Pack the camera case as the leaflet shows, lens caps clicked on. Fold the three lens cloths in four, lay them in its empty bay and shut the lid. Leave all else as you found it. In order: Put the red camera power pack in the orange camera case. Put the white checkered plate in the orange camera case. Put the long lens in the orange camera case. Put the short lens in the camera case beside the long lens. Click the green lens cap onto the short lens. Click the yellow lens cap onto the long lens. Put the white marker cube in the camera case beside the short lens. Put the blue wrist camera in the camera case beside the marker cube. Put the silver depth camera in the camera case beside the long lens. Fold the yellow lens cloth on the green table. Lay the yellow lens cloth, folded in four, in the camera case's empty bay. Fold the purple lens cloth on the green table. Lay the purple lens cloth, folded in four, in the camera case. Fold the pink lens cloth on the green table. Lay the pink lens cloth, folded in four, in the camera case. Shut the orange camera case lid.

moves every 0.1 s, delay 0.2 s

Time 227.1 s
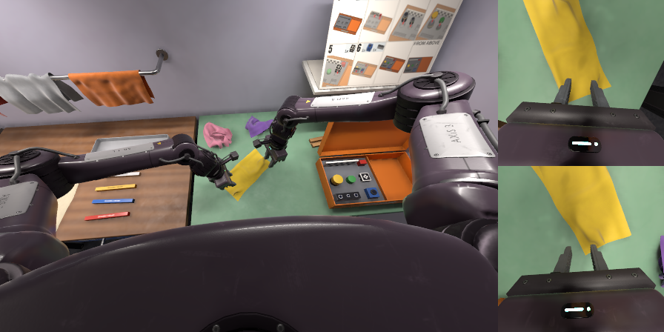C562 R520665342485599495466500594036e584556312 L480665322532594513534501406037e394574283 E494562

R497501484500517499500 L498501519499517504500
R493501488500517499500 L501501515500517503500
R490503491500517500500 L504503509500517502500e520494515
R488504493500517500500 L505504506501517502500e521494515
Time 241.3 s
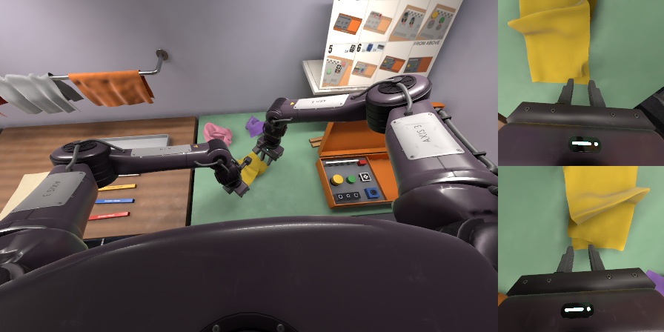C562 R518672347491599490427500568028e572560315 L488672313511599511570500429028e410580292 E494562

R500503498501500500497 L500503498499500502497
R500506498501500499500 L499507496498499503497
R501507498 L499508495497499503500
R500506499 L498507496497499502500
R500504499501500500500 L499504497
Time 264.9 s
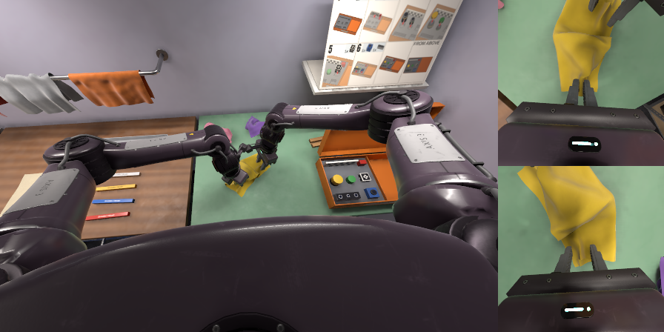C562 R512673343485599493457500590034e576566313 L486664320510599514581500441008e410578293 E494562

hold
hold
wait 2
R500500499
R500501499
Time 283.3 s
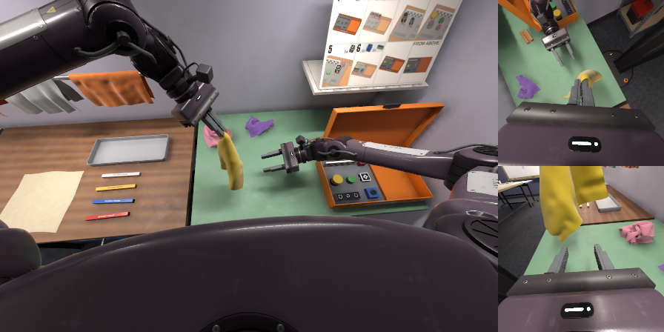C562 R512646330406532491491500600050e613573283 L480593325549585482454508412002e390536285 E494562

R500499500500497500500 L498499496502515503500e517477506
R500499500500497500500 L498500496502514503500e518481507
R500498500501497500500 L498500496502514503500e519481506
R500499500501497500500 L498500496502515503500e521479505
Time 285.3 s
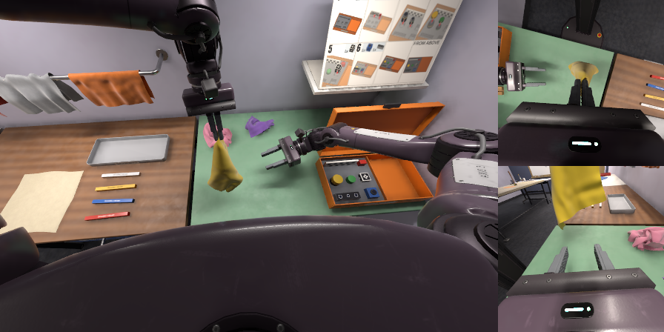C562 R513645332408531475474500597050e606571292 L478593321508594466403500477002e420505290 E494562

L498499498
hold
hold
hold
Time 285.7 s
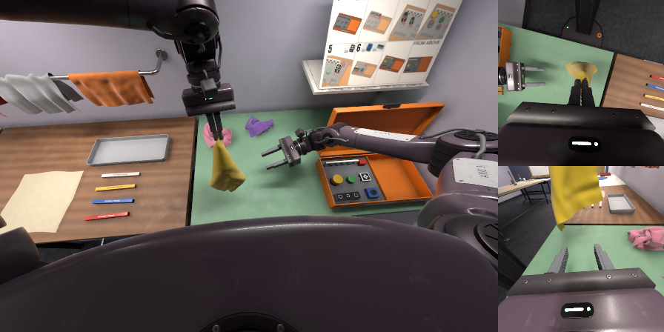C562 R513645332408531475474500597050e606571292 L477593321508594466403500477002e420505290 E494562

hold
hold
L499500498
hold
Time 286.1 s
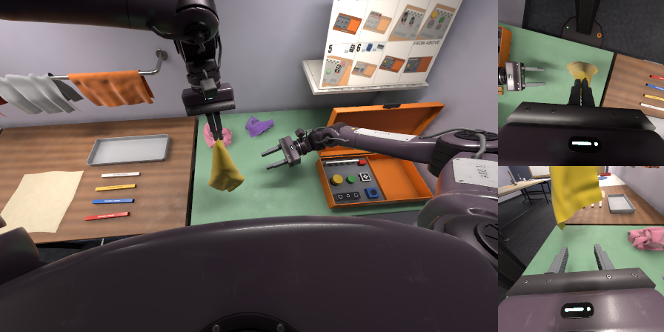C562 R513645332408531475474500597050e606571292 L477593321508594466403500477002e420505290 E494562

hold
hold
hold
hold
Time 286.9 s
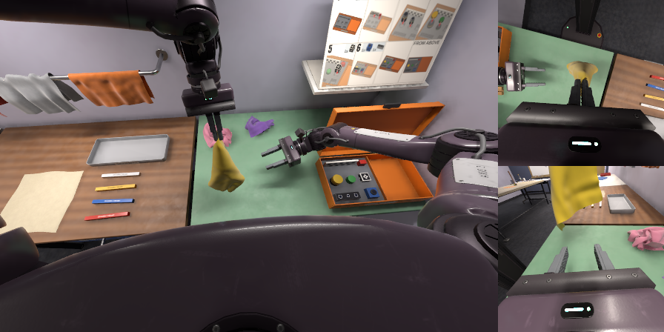C562 R513645332408531475474500597050e606571292 L477593320508594466403500477002e420505290 E494562

hold
hold
hold
hold
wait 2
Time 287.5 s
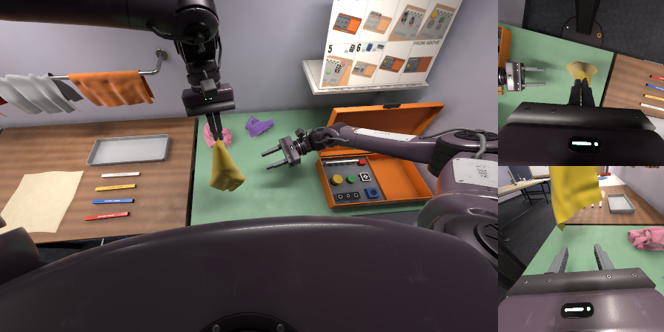C562 R513645332408531475474500597050e606571292 L477593321508594466403500477002e420505290 E494562

hold
hold
hold
hold
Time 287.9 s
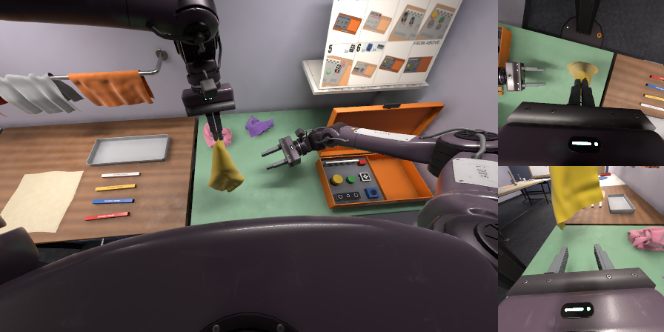C562 R513645332408531475474500597050e606571292 L477593321508594466403500477002e420505290 E494562

hold
R495497498500497499494 L498501497500506500500
R491495497501493499500 L496502495500512500500
R490495498501492499500 L496503495500515500500
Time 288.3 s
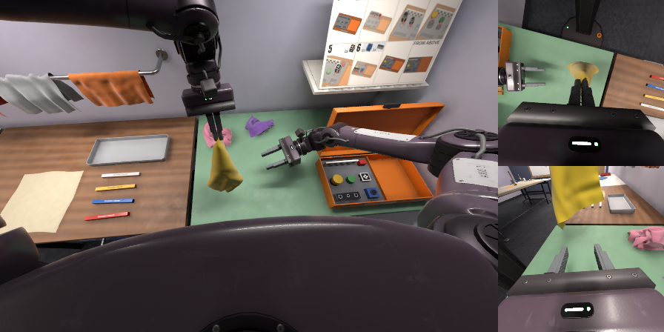C562 R513645332408531475473500596050e606571292 L477593320507594466402500478002e420505290 E494562

R491495498501493499500 L496504495500515500500
R491494498501493499500 L496503495500514500500
R491494498501493498500 L496503494500514500500
R490495497501493498500 L496503494501514499500
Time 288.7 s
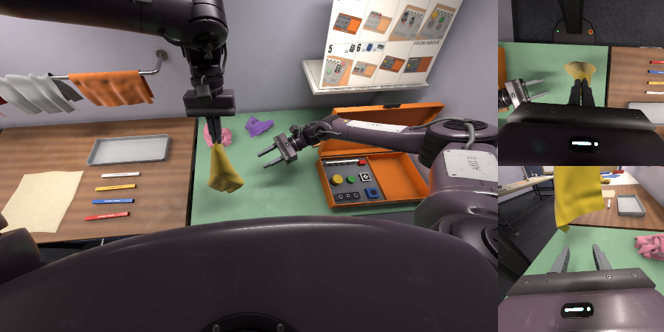C562 R509643332412533465463500593044e602569297 L476594319500594465400500500002e424503290 E494562

R490494497501492499500 L496503495501514500500
R491495497501492499500 L495503496500514500500
R491495498501493499500 L496503496500514500500
R491495498501493499500 L496503495500514500500
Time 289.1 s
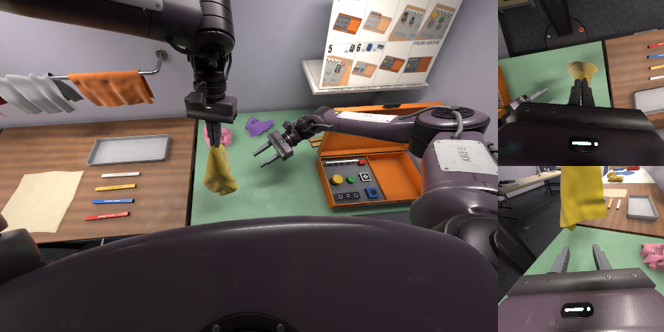C562 R505641331417535456452499588044e596567302 L475596317493594467402500521002e428501289 E494562

R491494498501493499500 L496503495500514500500
R490494497500493498500 L496503495500515500500
R491495498500493498500 L496503495500514500500e511494497
R491494498501492499500 L496503495500514500500
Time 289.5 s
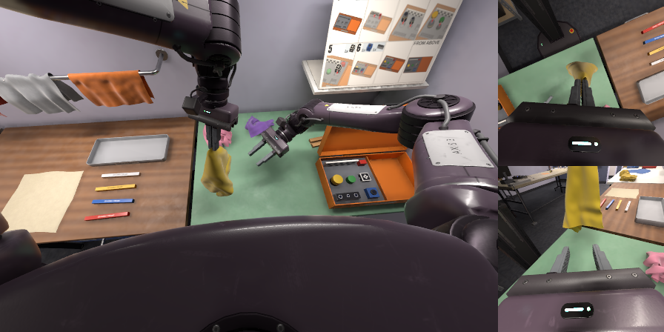C562 R502639331423537447443499582044e590564307 L473598316486594469409500542002e431499288 E494562

R491494498501492499500 L496503496500514500500
R491495497501493499500 L496503496500514500500
R491495498501493499500 L496503495500514500500
R491494498501493499500 L497503495501514500500
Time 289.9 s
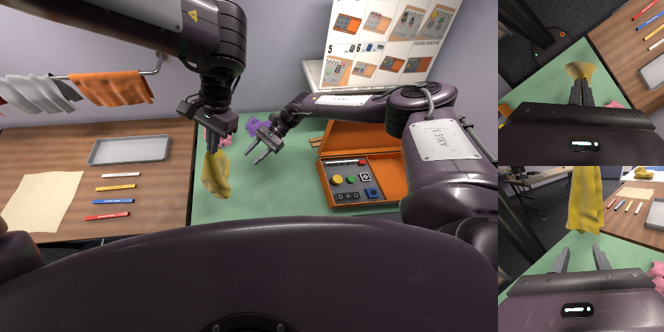C562 R498637331430538439434500575044e582560312 L472599315479594472420500560002e435497286 E494562

R491494498501493499500 L497503496501514499500
R492495497501493499500 L497503496500514499500
R492495498501493498500 L496503496500513500500
L498501497500508500500
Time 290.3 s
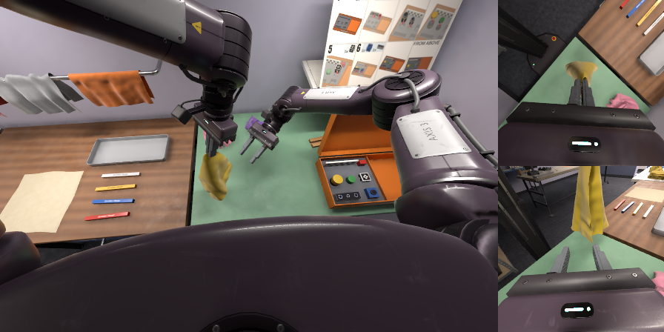C562 R495635330438540433426499568044e574557315 L471601313474594478435500576002e437495285 E494562

R498498498500499500500 L499500498500503500500
hold
hold
hold
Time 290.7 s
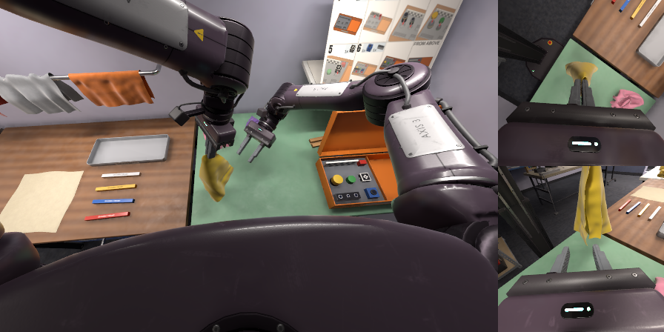C562 R493634330442541430423500564044e569555317 L470602313472594481443500582002e439494284 E494562

hold
hold
hold
hold
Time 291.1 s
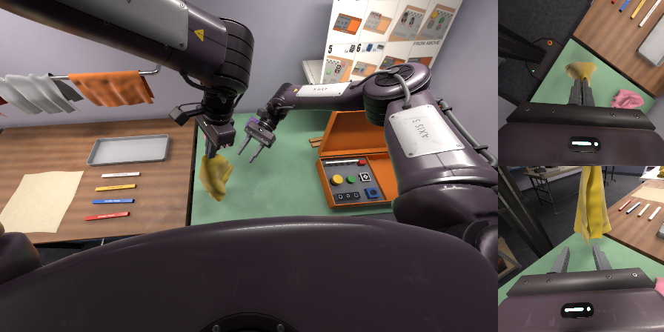C562 R493634330442541430423500564044e569555317 L470602313472594481443500582002e439494284 E494562

hold
hold
hold
hold
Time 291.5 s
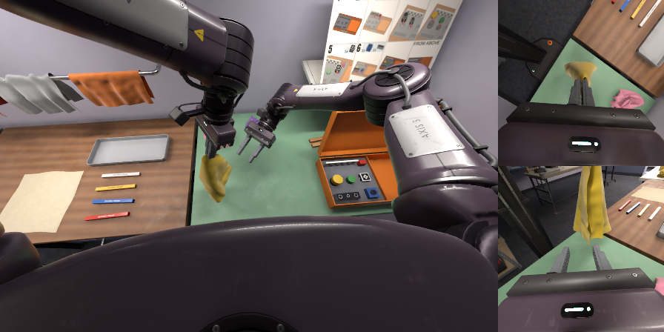C562 R493634330442541430423500564044e569555317 L470602313472594481443500582002e438494284 E494562

hold
hold
hold
hold
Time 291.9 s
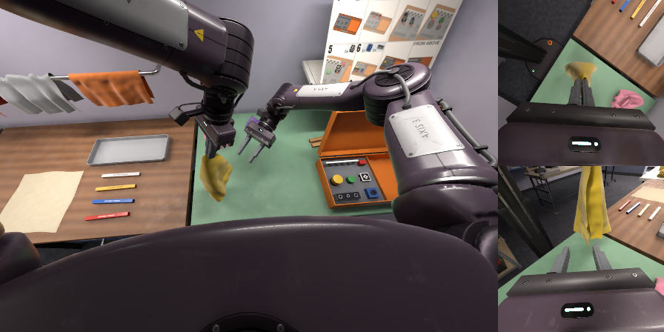C562 R493634330442541430423500564044e569555317 L470602313472594481443500582002e438494284 E494562

hold
hold
hold
hold
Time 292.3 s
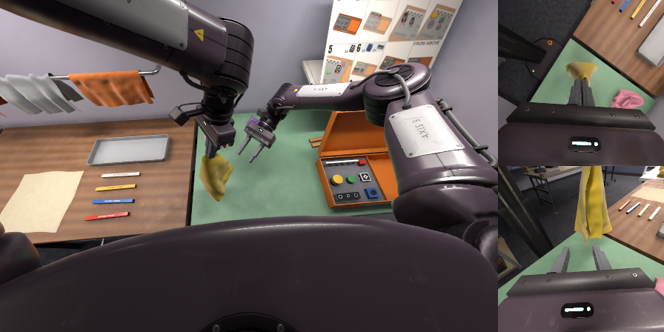C562 R493634330442541430423500564044e569555317 L470602313472594481443500582002e438494284 E494562

R499500499500500500492
R494502497
R489505494
R487507493500501500500
R487507493
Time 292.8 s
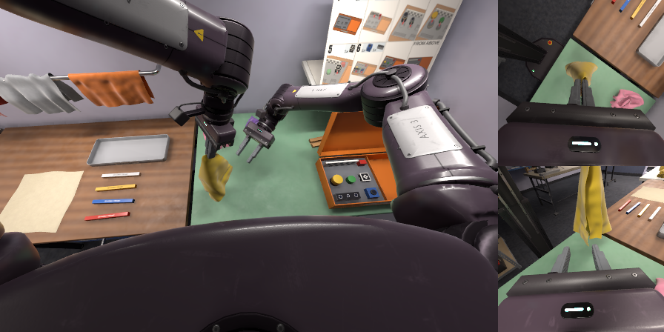C562 R491635329442541430423500564036e568556317 L470602313472594481443500582002e438494284 E494562

R488507493500502500500
R487506494
R488507490
R488507487
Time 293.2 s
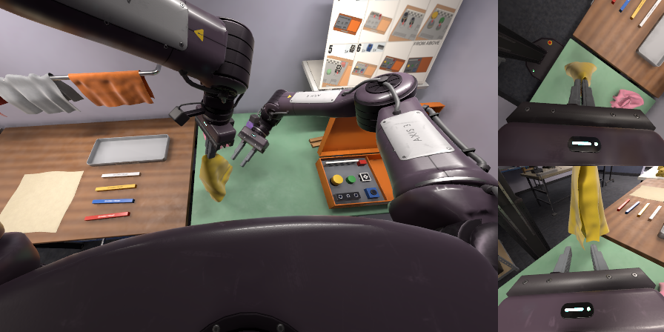C562 R486638327440541431424500565036e566560316 L470602313472594481443500582002e439494284 E494562

R487507485
R488507485
R493504491
hold
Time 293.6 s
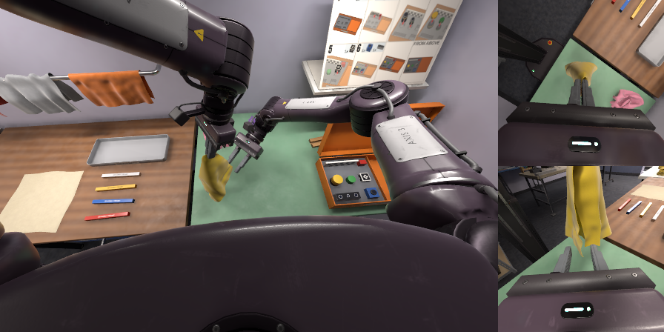C562 R481642322440541431424500566036e565563316 L470602313472594481443500582002e439494284 E494562

hold
R500499498501500500464
hold
hold
hold
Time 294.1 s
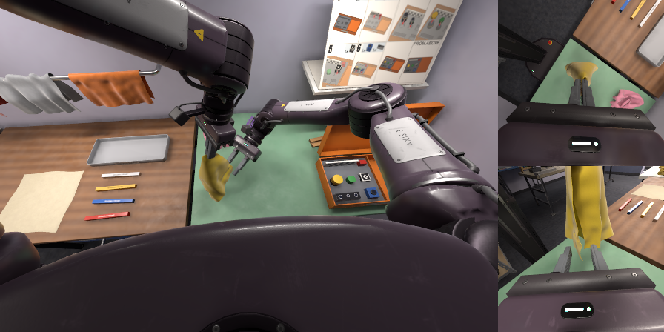C562 R480643320440541431425500566036e565564316 L470602313472594481443500582002e439494284 E494562

hold
hold
hold
hold
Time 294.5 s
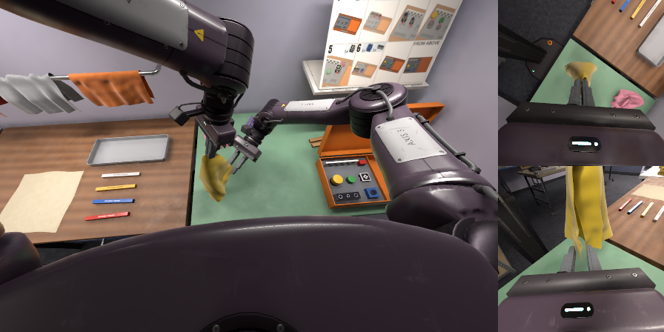C562 R480643320440541431425500566014e565564316 L470602313472594481443500582002e439494284 E494562

hold
hold
hold
hold
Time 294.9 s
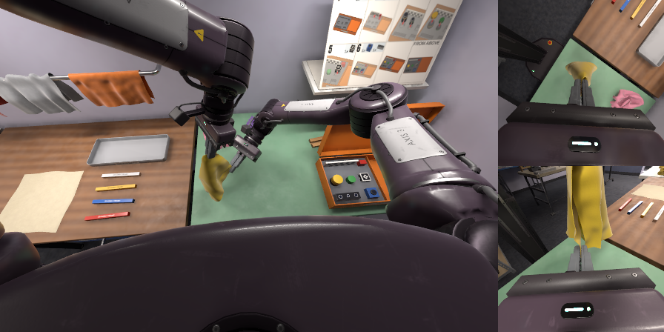C562 R480643320440541431425500566002e565564316 L470602313472594481443500582002e439494284 E494562

hold
hold
hold
hold
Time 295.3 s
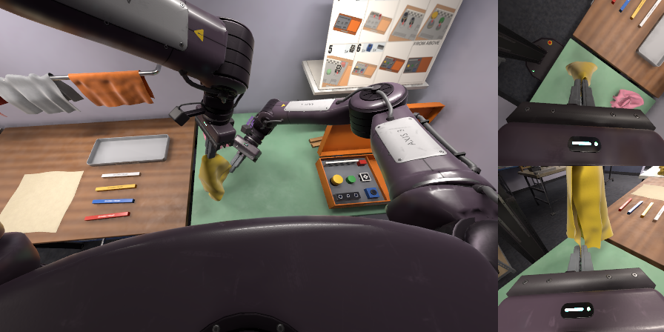C562 R480643320440541431424500566002e565564316 L470602313472594481443500582002e439494284 E494562

R506497499502503497500 L500500498501496500500
R512494500505506493500 L501501498501491499500
R514492500506508492500 L501502497502489498500
R514493499506507492500 L501502497502489498500
R514493500506507493500 L500502497502489499500
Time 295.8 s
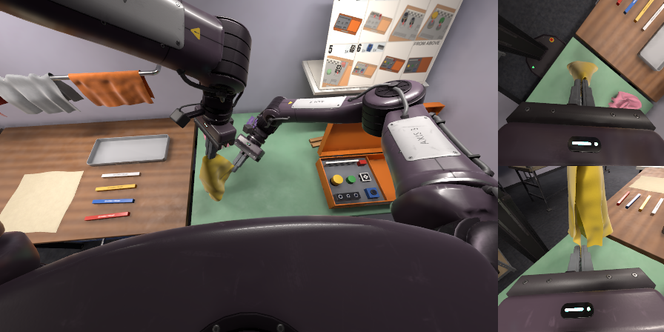C562 R483641321439548437429501570002e571562315 L471602312475595479436500577002e437495285 E494562

R513493500506507492500 L500502498502489499500
R513493500506507492500 L501502498502489499500
R514493500506507492500 L501502498501489498500
R514493500507507492500 L500502497501490498500
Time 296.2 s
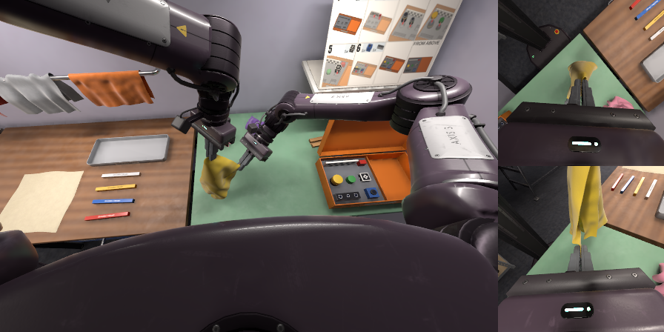C562 R490638321439562450438502579002e585556311 L471603312481596478423499564002e431497286 E494562

R514493500507507492500 L500501497502490499500
R514492500506507493500e515487492 L501502498502489499500
R514492499505507493500 L501502498502489498500
R514491497505507491500 L502504497502489499500
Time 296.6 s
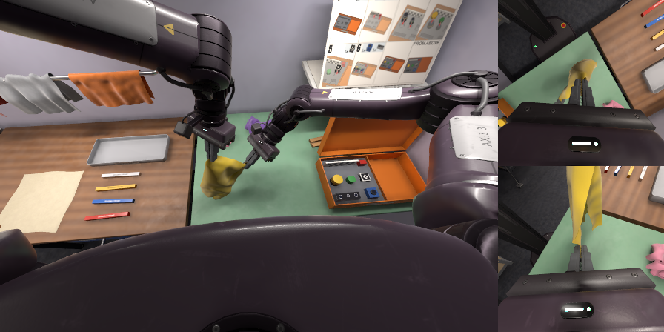C562 R495636322442572462446501584002e592553308 L472604311486596478415499552002e427499287 E494562

R515490494504507490500 L503506496503488499500e494505502
R515489492503508490500 L504507495503488499500
R516489491503508490500 L504506496504488499500
R516489492503507490500 L503506496504488500500
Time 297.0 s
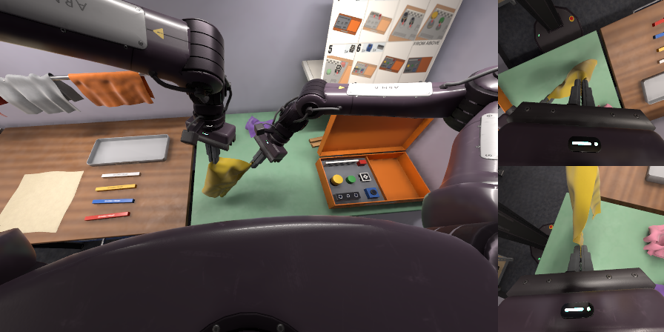C562 R502632320449581473456502590002e599547304 L473607310491597479407499536002e423501288 E494562

R515489492503507490500 L503507496503488500500
R515489492503508490500 L504507496503488499500
R515489492503508490500 L504507496503488499500
R516488492503508489500 L504507495503488499500
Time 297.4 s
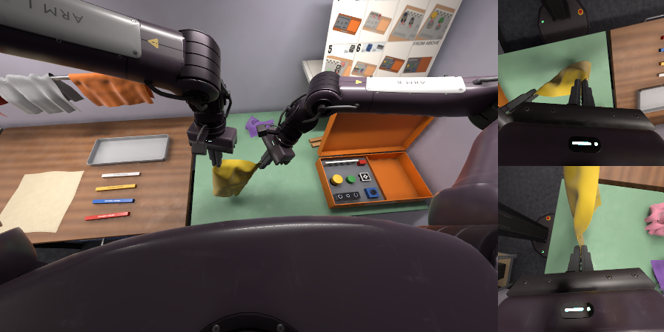C562 R509627317459589483468503595002e603543300 L475610309495598483402498519002e419504289 E494562

R516488491503508489500 L504507496504488499500
R516488491503507490500 L503506496504488500500
R516488492503507490500e498486499 L503506496503488500500
R516488492503508490500 L503507496503488499500
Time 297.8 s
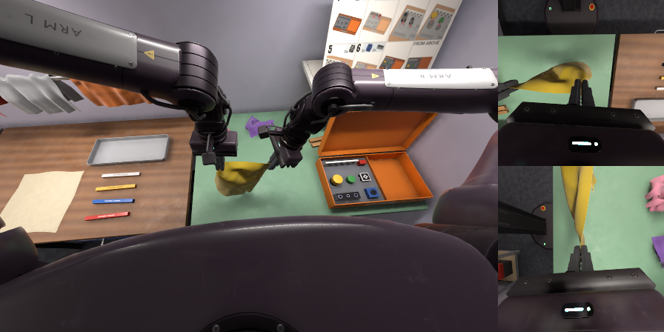C562 R517622314472596492480502598002e605539298 L477613308499599488400499500002e416507290 E494562

R516489492503507490500 L502507496503489499500
R510493495501504493500 L500504498502493500490
R504498497500502497500
L497500499
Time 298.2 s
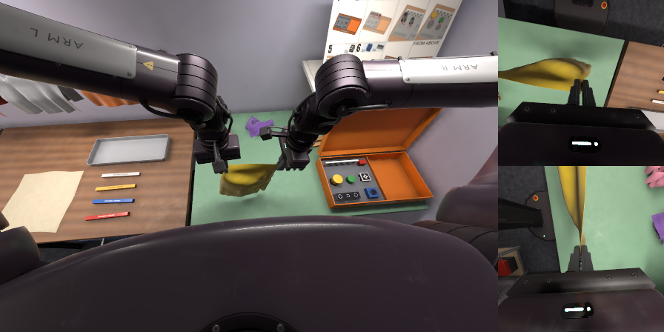C562 R523617311484599499490500600002e604533297 L479616307502600492401501484002e414510291 E494562

hold
hold
hold
hold
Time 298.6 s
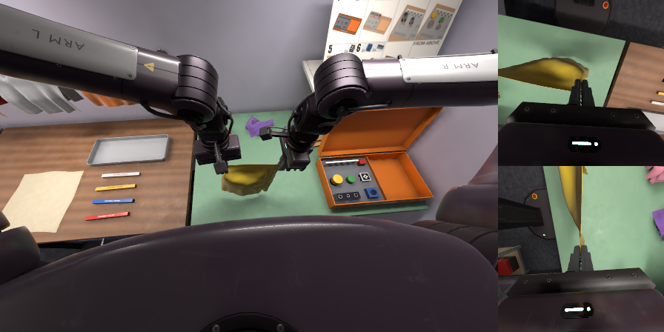C562 R523617311485599499492500600002e604532297 L479616307502600492401501483002e414511291 E494562

hold
hold
hold
hold
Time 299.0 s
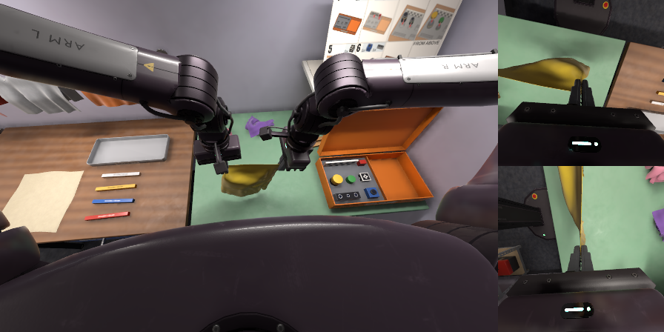C562 R523617311485599499492500600002e604532297 L479616307503600492401501483002e415511292 E494562

hold
hold
hold
hold
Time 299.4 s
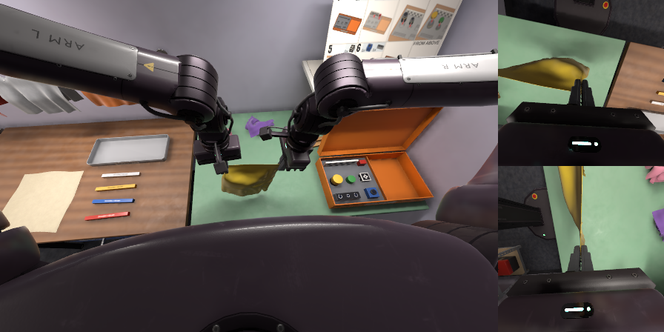C562 R523617311485599499492500600002e604532297 L479616307503600492401501483002e414511292 E494562

hold
hold
hold
hold
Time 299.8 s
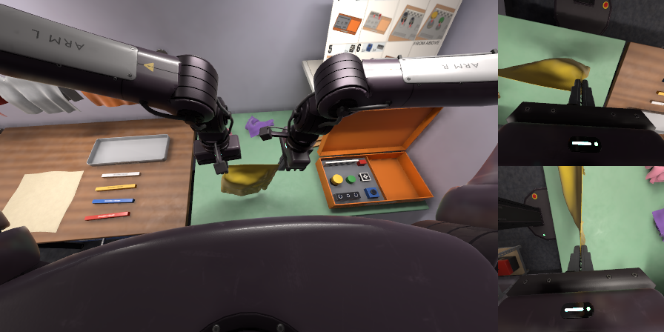C562 R523617311485599499492500600002e604532297 L479616307503600492401501483002e414511292 E494562

hold
hold
hold
hold
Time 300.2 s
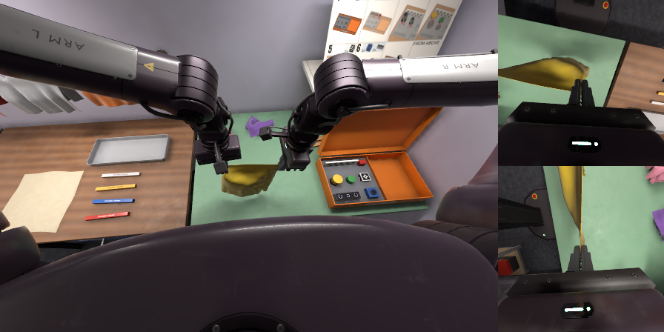C562 R523617311485599499492500600002e604532297 L479616307503600492401501483002e414511292 E494562

hold
hold
hold
R501499500 L496499501
R500498503500503500500 L496498510500503502500
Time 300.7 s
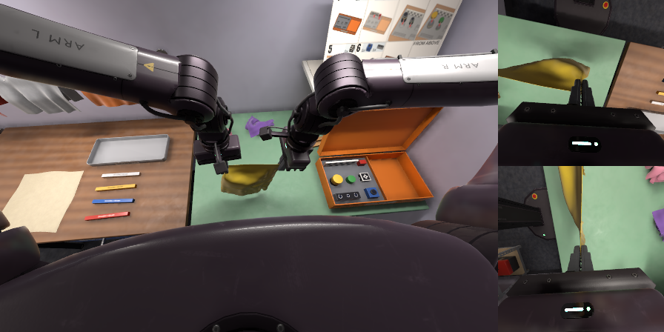C562 R523617311485599499492500600002e604532297 L479616307503600492401501483002e414511292 E494562

R500497505500506500500 L497496520500507502500
R501496507499507500500 L498495525500509501500e514494502
R501496508499507500500 L498495526500510501500
R500496508500508499500 L497494526500510501500
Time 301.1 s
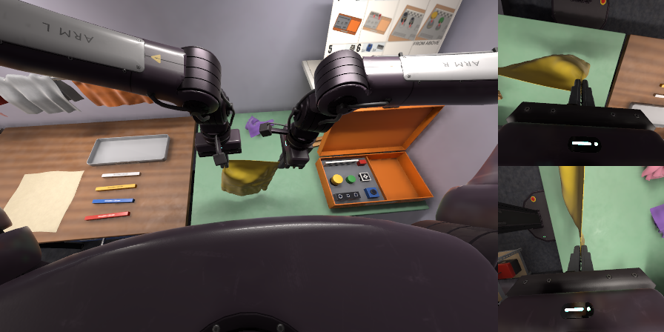C562 R523616313485599500497500600002e604532297 L479615313501600492401500490002e417510292 E494562

R500496507500508499500 L497494525501510501500
R500496507500508500500 L497495525501509501500
R500496507500508500500 L498496526500509501500
R501496507500507499500e498494501 L500498526500508502500
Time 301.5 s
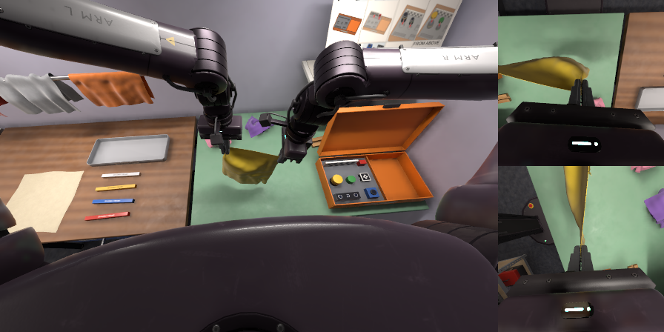C562 R523615317485599501509500600002e603532298 L480613324500600492400500505002e422508293 E494562

R501497508500507499500e497492501 L502500525501507501500
R503499511499508500500e496492500 L503501525501507501500
R503501515499508500500e498495501 L502501525501507501500
R504503517500508499500 L503501525501506501500
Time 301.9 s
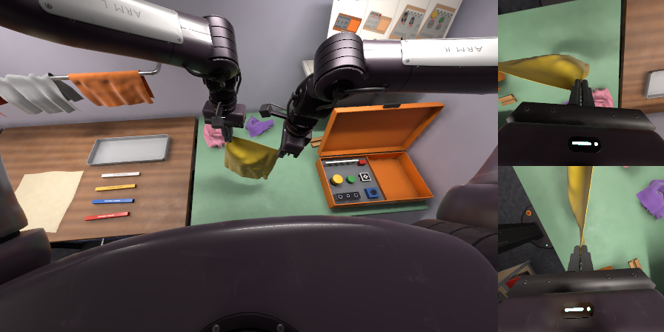C562 R523613321485599503521500598002e602530298 L482612335498600492401500517002e429509295 E494562

R504504517500508499500 L503502526501506501500
R504503516500507500500 L503502526500507500500
R504502516500507500500 L503501525500507500500e521515508
R504502517500508500500 L503501525501506501500e521520509
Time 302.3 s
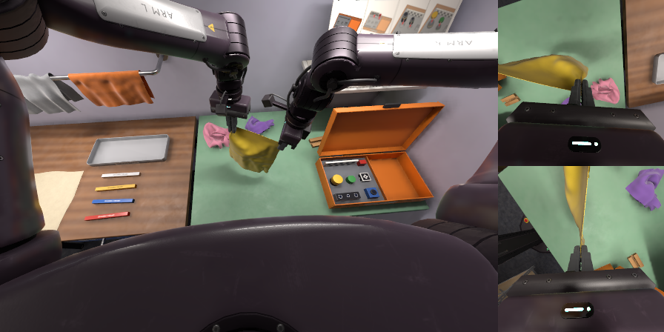C562 R525614329486599505533500595002e601529298 L484614346497600492404499526002e439511297 E494562

R504503517500508500500 L503502525501506501500e524522509
R504503517500508500500 L503502525501507501500e527522507
R504503516500507500500 L503501523501506500500e527523506
R503502508499504499500 L501499514501504500500
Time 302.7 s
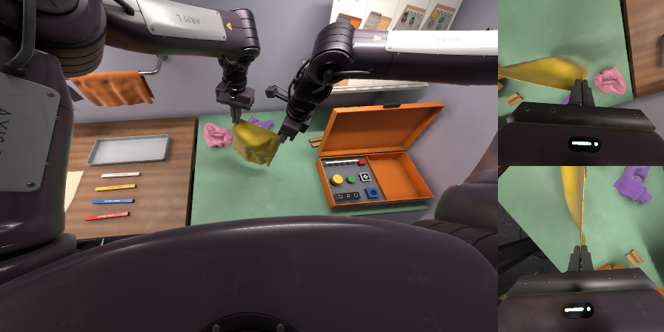C562 R526615337486599506543500590002e600530299 L487615357496600492407499536002e447518301 E494562

R501501501
R499500498500501500500 L496498500
hold
hold
